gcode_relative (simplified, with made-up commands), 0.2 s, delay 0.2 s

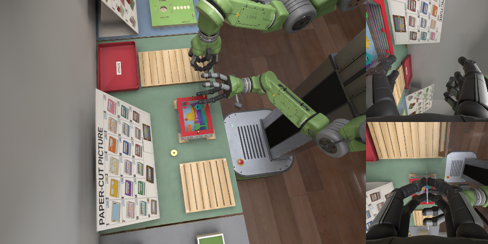R 457 -123 231, 0 0 -100, -100 -1 0, 0, tips 19 -5 145, 18 6 145, -18 6 145, -18 -5 145. L 457 -53 166, 100 1 1, -1 2 100, 126, tips 18 72 146, 18 -71 145, -18 -72 146, -18 72 146. Base. Camera 621 342 941, -9 -34 -94, -99 13 5

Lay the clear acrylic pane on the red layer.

T2 G91 G1 X0.0 Y0.0 Z0.0 A0.0 B0.0 C0.0 S109.6
T2 M100 (thumb) 0.0 -14.3 4.0
T2 M100 (index) 0.0 24.4 2.9
T2 M100 (middle) 0.0 25.2 3.6
T2 M100 (ring) 0.0 -24.4 3.4
